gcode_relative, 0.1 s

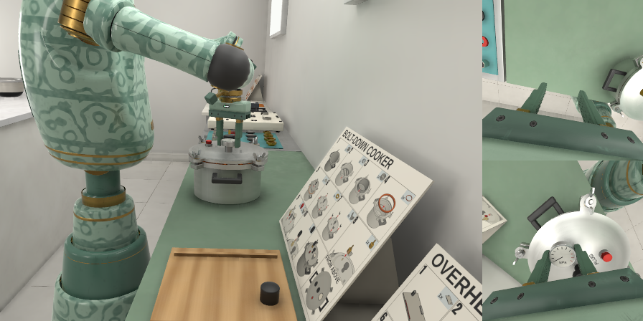R 368 -59 180, 0 0 -100, -86 51 0, 44. L 412 329 254, 0 0 -100, -13 -99 0, 60. Base. Camera 242 -1114 422, 15 95 -27, 99 -14 4

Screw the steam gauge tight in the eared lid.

T1 G91 G1 X-0.1 Y0.1 Z-0.5 A0.0 B0.0 C-11.4 S34.4
